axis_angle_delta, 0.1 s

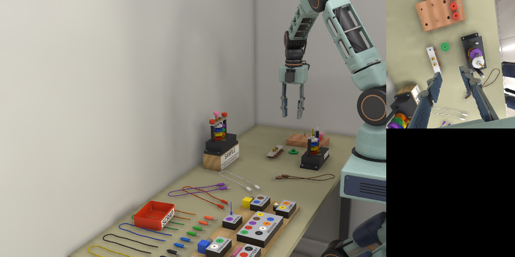R 400 -340 858, 1 0 -100, -100 1 -1, 46. Base. Camera -141 1310 1358, 49 -82 -31, -86 -50 -5

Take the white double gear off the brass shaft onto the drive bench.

position: -4.1 0.7 1.2; rotation: 0.39 0.91 -0.13 0.5
